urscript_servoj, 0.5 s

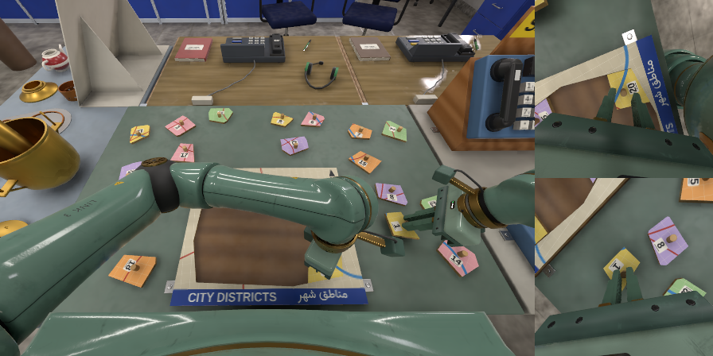R joints 74 95 -92 135 -118 58 -36, 332 -330 46, 17 30 -94, 87 -50 0, 10. L joints 68 -6 -87 108 102 -116 -155, 255 -125 50, -10 -16 -98, -83 55 -1, 28. Torso joints 278. Base. Head 0 57. Camera 161 -1 500, 54 0 -84, 0 -100 0
servoj([1.2922, 1.6505, -1.6122, 2.3509, -2.0525, 1.0134, -0.6260]) # right
rq_move(231) # right
servoj([1.1846, -0.0984, -1.5203, 1.8907, 1.7753, -2.0252, -2.7116]) # left
rq_move(190) # left
set_torso([0.278])
set_base([0.000, 0.000, 0.0000])
set_head([-0.0015, 0.9950])

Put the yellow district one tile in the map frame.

servoj([1.3329, 1.6575, -1.5364, 2.3950, -2.0122, 1.1229, -0.6646]) # right
rq_move(255) # right
servoj([1.2546, 0.1213, -1.4146, 1.9993, 1.7895, -1.9903, -2.4339]) # left
set_torso([0.277])
